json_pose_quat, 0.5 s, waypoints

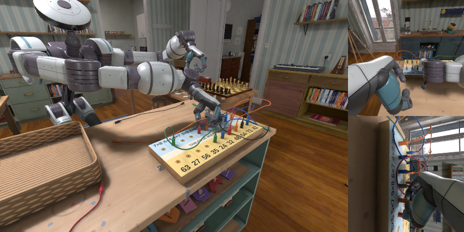R 964 85 58, 22 -73 -65, 96 29 1, 0, tips 22 47 131, 30 71 135, 9 56 78. L 759 332 225, 1 -47 -88, -100 -3 1, 11, tips 24 -36 134, 26 -81 135, 9 -54 93. Camera 1193 -467 372, -53 74 -41, 82 58 -2
{"right": {"position": [0.964, 0.085, 0.058], "rotation": [0.338, 0.545, 0.727, -0.246], "gripper": 0.000, "thumb": [0.022, 0.047, 0.131], "index": [0.030, 0.071, 0.135], "middle": [0.009, 0.056, 0.078]}, "left": {"position": [0.759, 0.332, 0.225], "rotation": [0.172, 0.697, -0.675, 0.173], "gripper": 0.011, "thumb": [0.024, -0.036, 0.134], "index": [0.026, -0.081, 0.135], "middle": [0.009, -0.054, 0.093]}}

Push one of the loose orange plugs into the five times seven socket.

{"right": {"position": [0.963, 0.084, 0.042], "rotation": [0.336, 0.538, 0.730, -0.255], "thumb": [0.027, 0.060, 0.126], "index": [0.030, 0.056, 0.128]}, "left": {"position": [0.761, 0.332, 0.223], "rotation": [0.173, 0.697, -0.674, 0.173], "index": [0.026, -0.080, 0.135]}}
